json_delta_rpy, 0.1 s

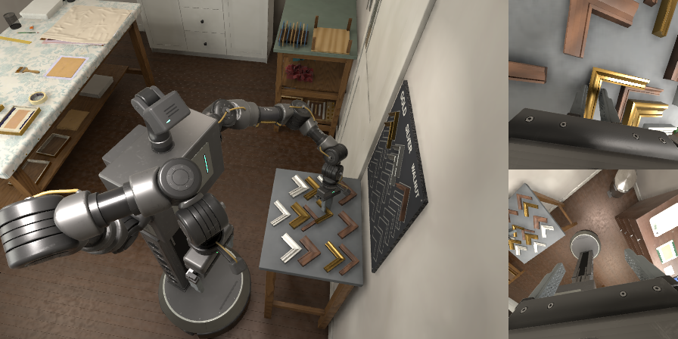R 393 -233 1476, 0 0 -100, 0 -100 0, 110. L 505 419 880, 14 -29 -95, -44 -87 20, 23. Base. Camera 622 -438 2198, -31 53 -79, 87 49 -1

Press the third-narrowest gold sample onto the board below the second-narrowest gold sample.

{"left": {"grip": 0.00}}
